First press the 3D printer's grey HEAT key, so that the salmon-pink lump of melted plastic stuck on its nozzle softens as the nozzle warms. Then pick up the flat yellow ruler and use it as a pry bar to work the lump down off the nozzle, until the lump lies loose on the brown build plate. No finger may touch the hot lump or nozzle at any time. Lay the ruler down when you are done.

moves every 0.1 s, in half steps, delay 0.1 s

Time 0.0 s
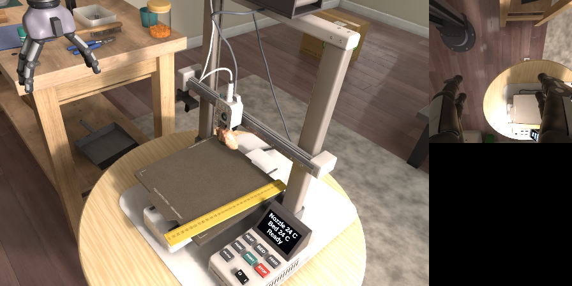C539 R427599430500600500576500565126t518426647i518574647m482574647r482426647e403537421

hold
R523500484505492493500
R563498459511482485500
R589496441517474480500
R598494435518472478500
R598490435518472475500
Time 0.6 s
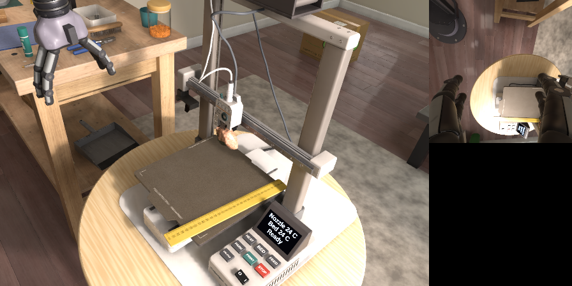C539 R440598421510599509566487574126t518426647i518574647m482574647r482426647e408537412

R596486437518472475500
R596484437517470477500
R596482437514470477500
R595484438511468476500
R596484440507464478500
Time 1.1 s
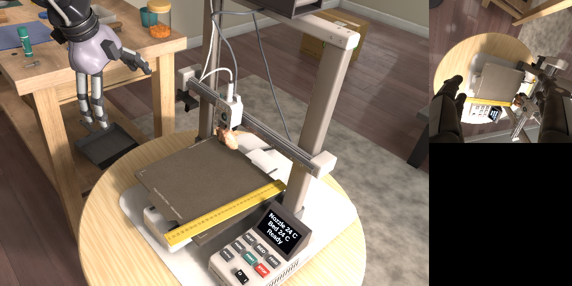C539 R468594404526592530537462585126t518426647i518574647m482574647r482426647e427537384

R599486437504462478500
R599486437498458477500
R596490440494456478500
R598494438490452477500
R599498440487450477500
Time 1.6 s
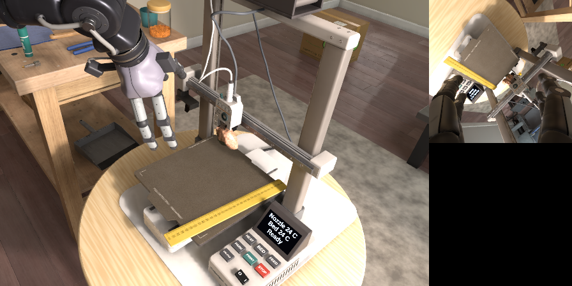C539 R492591389529587539499459591126t518426647i518574647m482574647r482426647e446537368

R598498441483450475500
R599498440480448475500
R598500438480448475500
R602502437481448476500
R598500438481448476500
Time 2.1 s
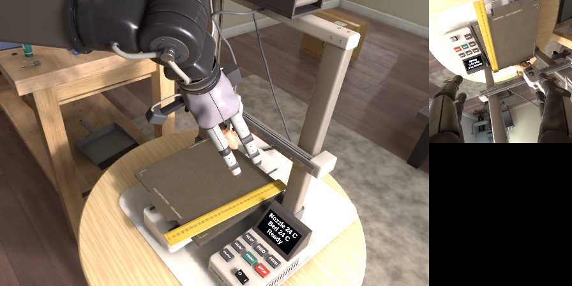C539 R517590373530587540451479584126t518426647i518574647m482574647r482426647e471537354

R573500455487460482500
R536500478493480490500
hold
hold
hold
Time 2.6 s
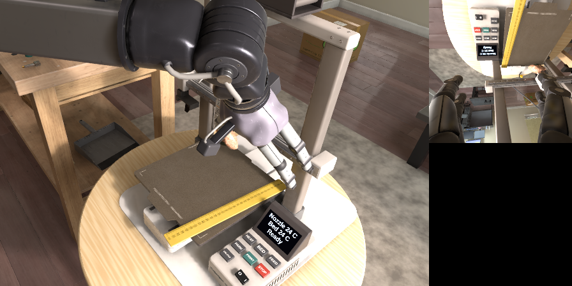C539 R529590366530587540431491572126t518426647i518574647m482574647r482426647e486537345

Rt500508503i500496502m500496502r500504502
R500500500t500537510i500481507m500481507r500519507
Rt500569507i500458510m500458510r500542510
Rt500592490i500446508m500446508r500554508
Rt500580476i500450502m500450502r500550502
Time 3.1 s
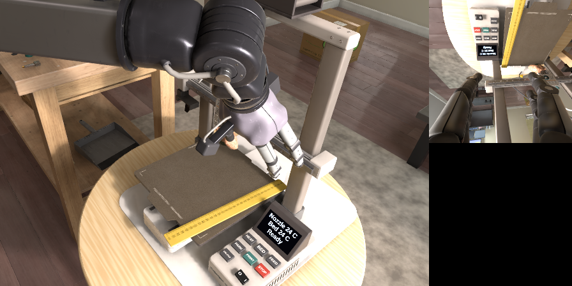C539 R529590366530587540431491572060t518474657i518550655m482550655r482450655e486537345

Rt500548478i500468499m500468499r500532499
Ri500491499m500491499r500509499
Rt499516489i500490500m500497499r500503499
Rt495505495i500478490m500494492r500506492
Rt488490501i500475473m500493474r500507474
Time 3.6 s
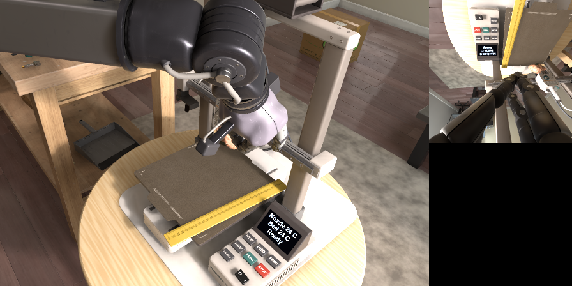C539 R529590366530587540431491572000t518523644i518533658m482513656r482487656e486537345

Rt485481501i500477456m500497459r500503459
Rt487478502i500486459m500503461r500497461
Rt495488501m500504474r500496474
Rt496493500i500504488m500502491r500498491
Rm500503497r500497497
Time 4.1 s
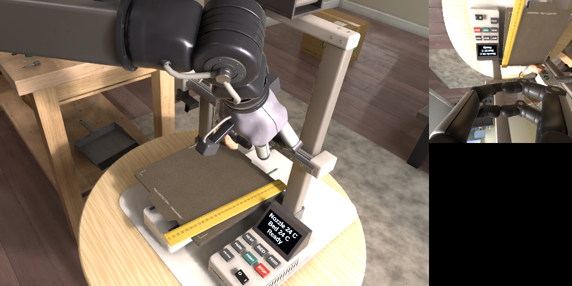C539 R529590366530587540431491572000t501501646i518511613m482509610r482491610e486537345

Ri500501496m500502498r500498498
R500504500
R500512500t500500501e500512500
R500522500e500522500
R500532500i500499499e500532500
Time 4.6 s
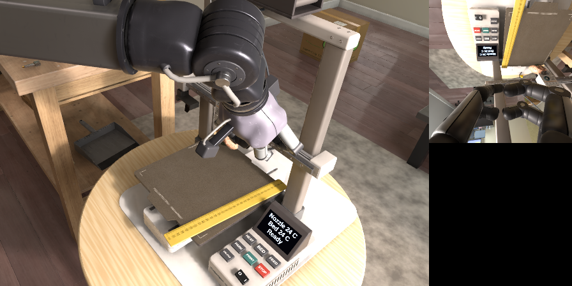C539 R529592366530587540431491572000t500499646i518512609m482511608r482489608e486538345

R500542500t501500500e500540500
R500550500t500501500e501546501
R500558500t500501500e504546504
R500562500e505546506
R500556500e503546503
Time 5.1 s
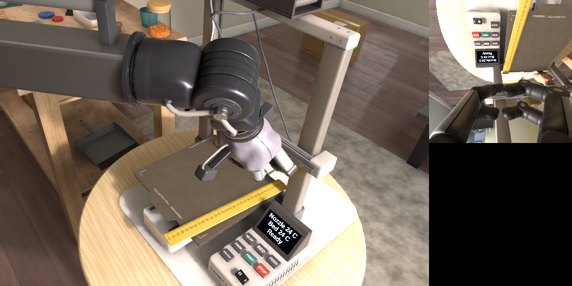C539 R529605366529588539431491572000t500500647i518511608m482511608r482489608e487551346

R501558499e501546501
R501556499e500546500
R500556500e500546500
R499554501e499546501
R499554499e500546500
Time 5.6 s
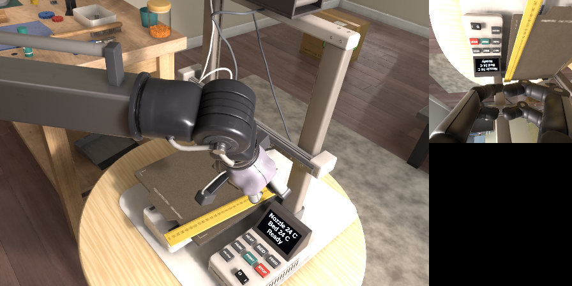C539 R530616366529588538431491572000t500500647i518511608m482511608r482489608e487561346

R500556500e501546501
R500556500e501546501
R500554500e500546500
R500554500e500546500
R500554500e500546500
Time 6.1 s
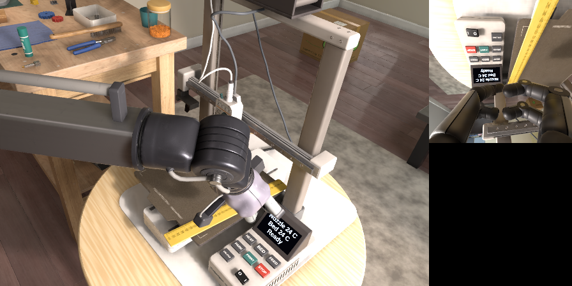C539 R529629366529588539431491572000t500500647i518511608m482511608r482489608e487574346

R500556500e501546501
R500556500e501546501
R500554500e501546501
R500552500e499546499
R500544500e496546496
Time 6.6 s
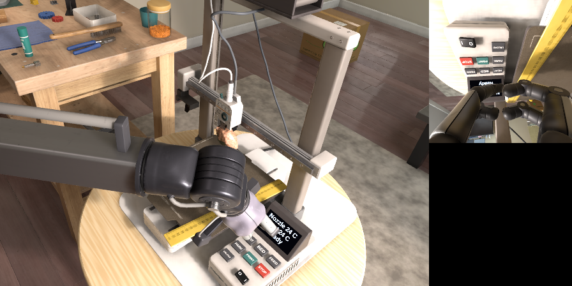C539 R529641366529588539431491572000t500500647i518511608m482511608r482489608e487586346

R500532500e496536496
R500518500e499518499
R500504500
hold
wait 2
R511510506494500508500
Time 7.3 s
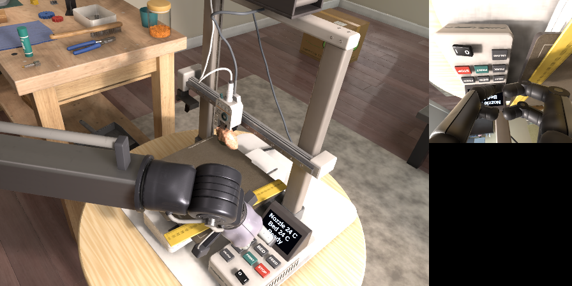C539 R529647366530587540431491572000t500500647i518511608m482511608r482489608e486593345

R521518514487502515500
R520522517482502519500
R512520510482502519500
R507516507483500520500
R506516503483500520500
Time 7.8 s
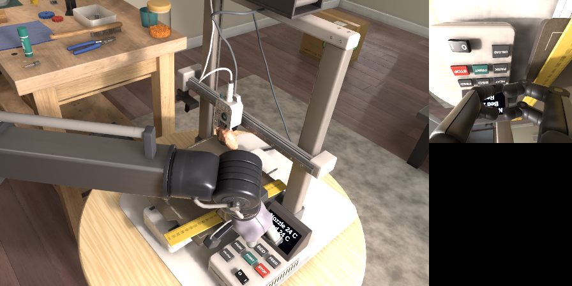C539 R533651368518594528433490574000t500500647i518511608m482511608r482489608e498593354

R503514503483500520500
R503510503483500520500
R501506501490500512500
hold
hold
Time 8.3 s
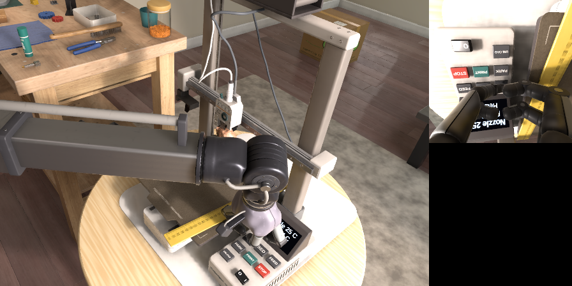C539 R533654368504598517435490575000t500502645i518511608m482511608r482489608e506593360

Rt501496502
R497494503t501496503e499490501
R497476503t501495503e499474501
R499456501e499458499
R499444499t500498501e500452497
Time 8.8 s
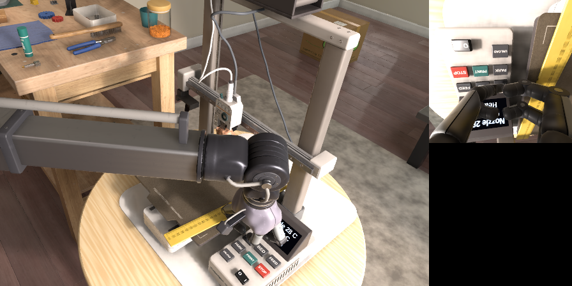C539 R533652369504598517435490575000t500500647i518511608m482511608r482489608e506591360

R499446499t500501499e500452497
R500452500e500452500
R500466500t500502499e501464501
hold
R501500499
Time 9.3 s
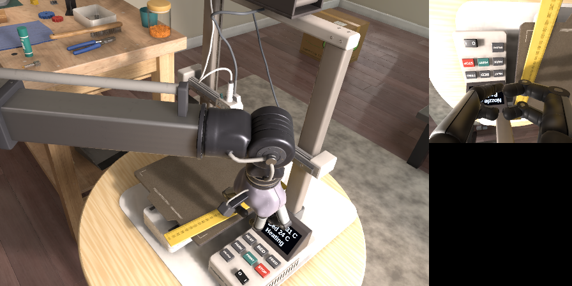C539 R533640369504598517435490575000t501499647i518511608m482511608r482489608e505579360

hold
hold
hold
Rt500498501i500500503m500500502r500500502
Rt503483506i500507518m500507517r500493517
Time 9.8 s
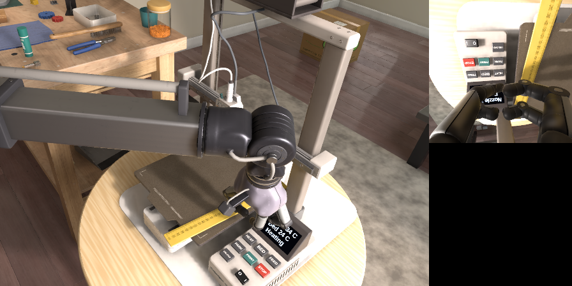C539 R533640369504598517435490575000t501500647i518511608m482511608r482489608e506579360

Rt507459507i500528535m500528535r500472535
Rt513442503i500552536m500552536r500448536
Rt512445495i500555521m500556521r500444521
Rt509462492i500539505m500539505r500461505
Rt506481494i500518498m500518498r500482498
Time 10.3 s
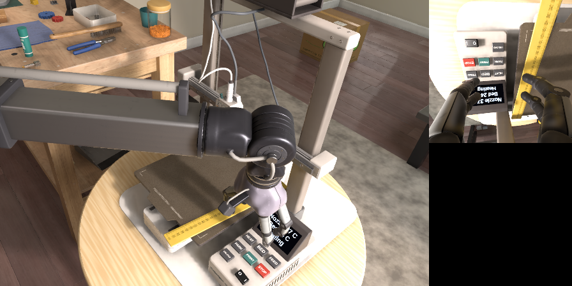C539 R533640369504598517435490575095t512445653i518556648m482556648r482444648e506579360

Rr500494499
hold
R490500509496502501500t501505500i500495500m500495500r500505500
R469502531487508504500t501511500i500489500m500489500r500512500
R448504553481514506500t501512500i500488500m500488500r500512500
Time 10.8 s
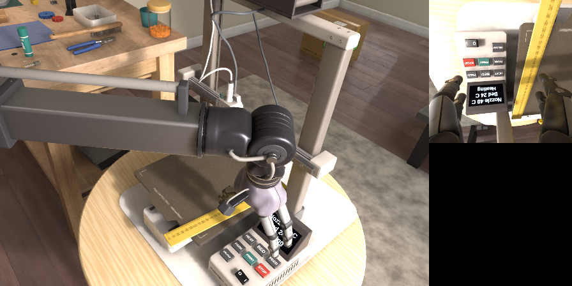C539 R533640369504599516435490575126t518427647i518573647m482573647r482427647e505579361

R438504562477516507500t500510500i500489500m500489500r500511500
R448502550480512505500t500507500i500489500m500489500r500511500
R472502528489506502500t500505500i500489500m500488500r500512500
Rt500505500i500489500m500488500r500511500
R501500499t500506499i500489499m500488498r500511498
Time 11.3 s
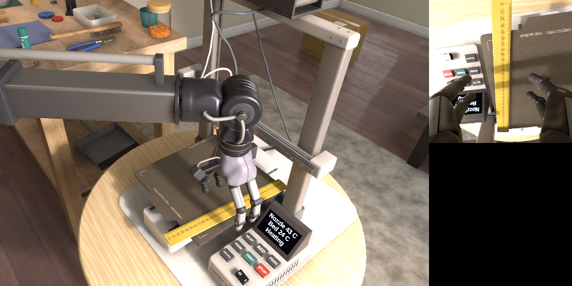C539 R520641381501600500444501583095t518443647i518554647m482554647r482446647e495579380

Rt500507499i500489494m500488493r500512493
Rt500508500i500488490m500488488r500512489
Rt500509499i500487485m500488486r500513486
Rt500509495i500495493m500496493r500504493
R500500500t500509491i500496493m500497494r500504494
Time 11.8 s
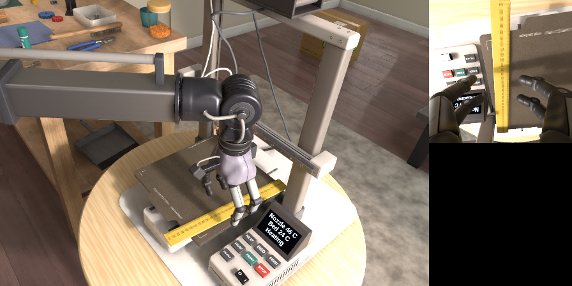C539 R520641381500600500444500583066t518453647i518536637m482535636r482465637e495579380

Rt500509489i500498497m500499498
Rt500511490i500498499m500498499r500502499
Rt500514497i500487496m500487495r500513495
Rt500499501i500500499m500499500r500500499
Rt500499497m500502500
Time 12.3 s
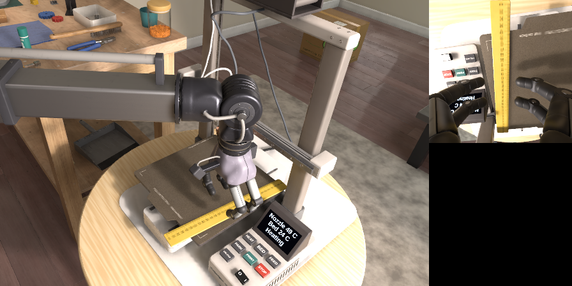C539 R520641380500600500444500583038t518472634i518526630m482526629r482474630e495579380

Rt500497497i500506501r500494502
Rr500497501
Rt500500498m500501500
hold
Rt500500499
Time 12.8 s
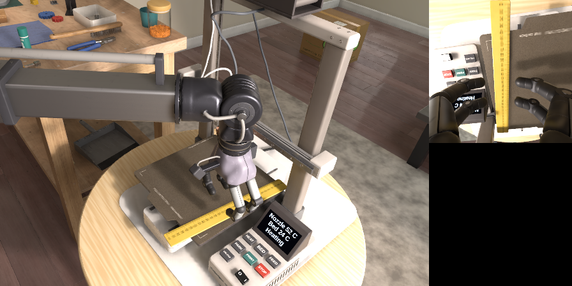C539 R520641380500600500444500583045t518469632i518531631m482531631r482469631e495579380

R500504500
R500516500e503516500
R500532500e503532500
R500544500e503542500
R500548500e503546500
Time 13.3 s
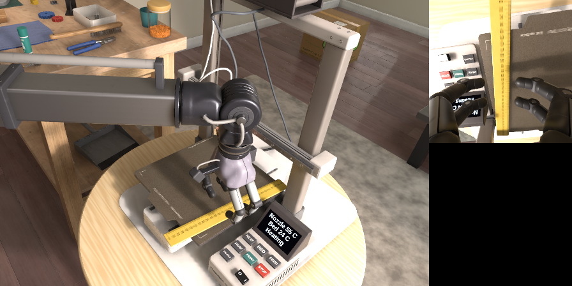C539 R520644380500600500444500583045t518469631i518531631m482531631r482469631e495582380

R500538500e503538500
R500522500e503522500
hold
hold
hold
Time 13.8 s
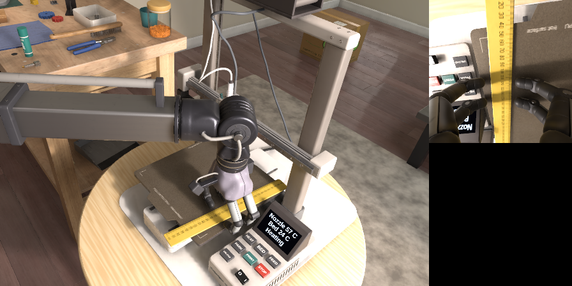C539 R520651381500600500444500583045t518469630i518530629m482531630r482469630e495590380

Ri500501502m500501502
R501498499r500500502
R501496499t500500501
Rr500499502
Ri500501501r500499501
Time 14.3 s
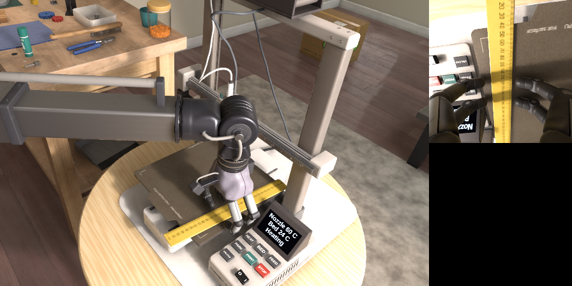C539 R520651380500600500444500583046t518469631i518531631m482531631r482470631e495589380

Rr500499500
Ri500500499m500500499
hold
Rt500504499i500496499m500496499r500503499
Rt500509499i500491500m500493500r500509499
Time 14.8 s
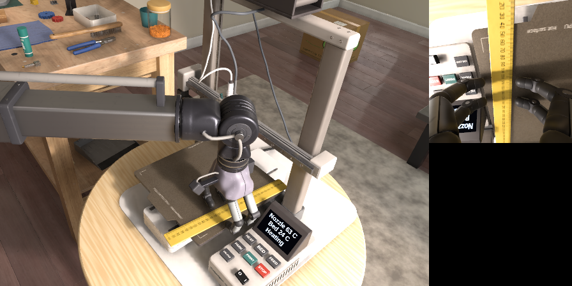C539 R520651380500600500444500583046t518469631i518531630m482531631r482469631e495589380

Rt500502499i500496499m500496499r500503498
Rt500508497i500485495m500485495r500514495
Rt500501500i500498500m500497500r500503500
Rt500502501i500497501m500496501r500504501
Rt500500502
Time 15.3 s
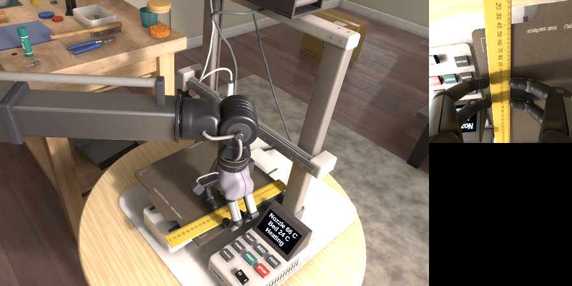C539 R520650380500600500444500583026t518477629i518520628m482520629r482479629e495589380

Rt500499500i500499500m500499500r500501500
Rt500509496i500486494m500486494r500515494
Rt500516492i500476487m500476487r500524487
Rt500501501i500503502m500503502r500498502
hold
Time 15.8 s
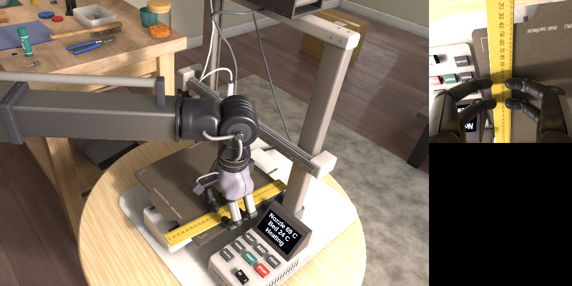C539 R520651380500600500444500583009t518484627i518510625m482510625r482490625e495589380

Rr500486507
hold
Rt500498501r500496501
Rt500494501i500506501m500506501r500494501
Rt500490502i500510501m500510501r500490501
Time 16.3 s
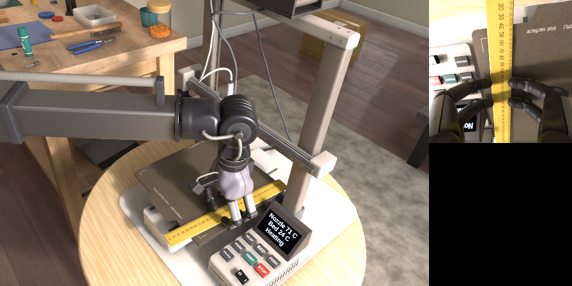C539 R520650380500600500444500583023t518480630i518520630m482520630r482480630e495589380

Rt500492501i500511502m500511502
Rt500497500i500510502m500510502r500496500
hold
Rt500502500i500499500m500499500r500501500
Rt500501500
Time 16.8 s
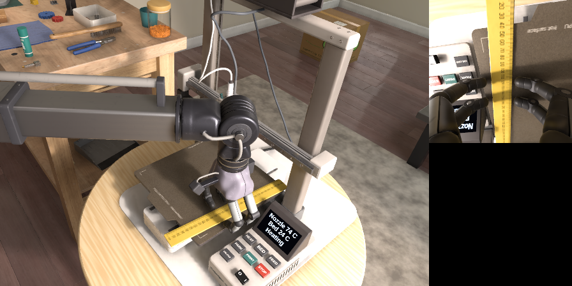C539 R520651380500600500444500583042t518472631i518530631m482530631r482472631e495589380

Ri500496500m500496500
R499500501
R497500503
hold
R500500503
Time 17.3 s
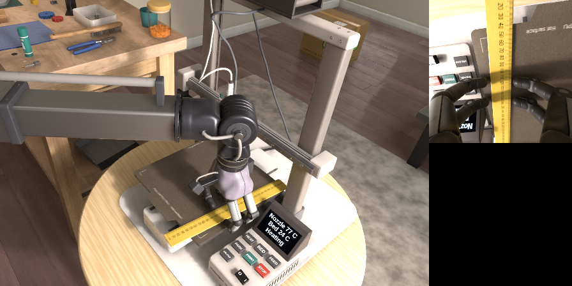C539 R520650381500600500444500583038t518473631i518527631m482527631r482473631e495589380

hold
R500500500
hold
hold
R500502500
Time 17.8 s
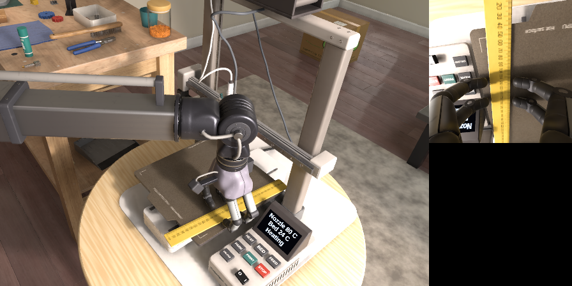C539 R520650381500600500444500583038t518473631i518527631m482527631r482473631e495589380

R500504500
hold
hold
Ri500501500m500501500
hold
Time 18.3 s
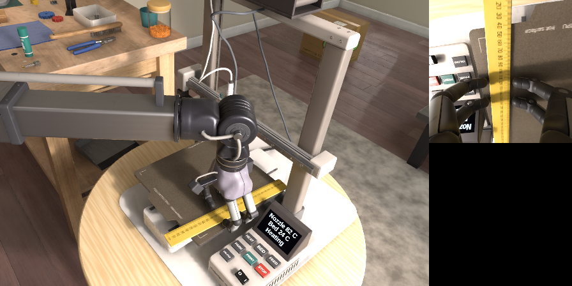C539 R520651381500600500444500583037t518473631i518527630m482527631r482473630e495589380

hold
Rt500503500i500496500m500496500r500504500
Rt500505500r500505500
hold
Rt500499500i500499500r500502500
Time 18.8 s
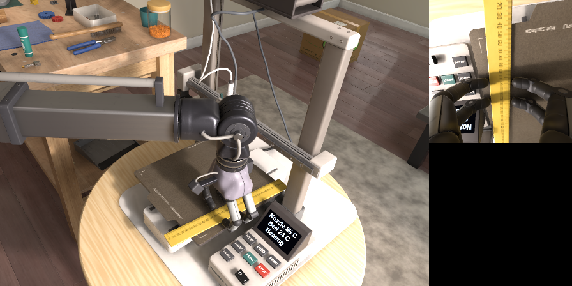C539 R520651381500600500444500583033t518475630i518525630m482525630r482475630e495589380

Rt500508496i500485493m500485493r500515493
Rt500505498i500489496m500489496r500510496
Rt500503499i500494498m500494498r500506498
Rr500507498
Rt500504498i500493497m500493497r500508497
